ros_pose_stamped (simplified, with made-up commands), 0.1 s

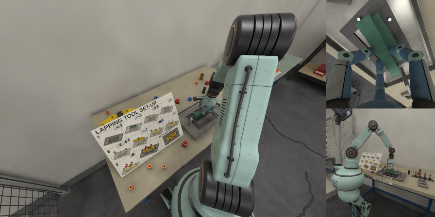R 283 -346 76, 1 0 -100, 41 -91 0, 28, tips 0 -21 145, 23 14 147, -17 7 144. Base. Camera 35 166 694, 53 -37 -77, -57 -82 0
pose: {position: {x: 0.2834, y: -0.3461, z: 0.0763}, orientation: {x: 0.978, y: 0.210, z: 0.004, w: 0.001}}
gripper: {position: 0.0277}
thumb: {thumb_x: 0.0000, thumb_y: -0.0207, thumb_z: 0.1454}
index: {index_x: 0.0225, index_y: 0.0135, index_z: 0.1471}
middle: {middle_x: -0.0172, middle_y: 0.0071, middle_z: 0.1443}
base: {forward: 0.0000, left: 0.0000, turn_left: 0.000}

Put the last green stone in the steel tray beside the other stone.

pose: {position: {x: 0.2611, y: -0.3537, z: 0.0663}, orientation: {x: 0.968, y: 0.252, z: 0.005, w: 0.001}}
gripper: {position: 0.0127}
thumb: {thumb_x: 0.0000, thumb_y: -0.0164, thumb_z: 0.1440}
index: {index_x: 0.0093, index_y: 0.0038, index_z: 0.1411}
middle: {middle_x: -0.0105, middle_y: 0.0087, middle_z: 0.1422}
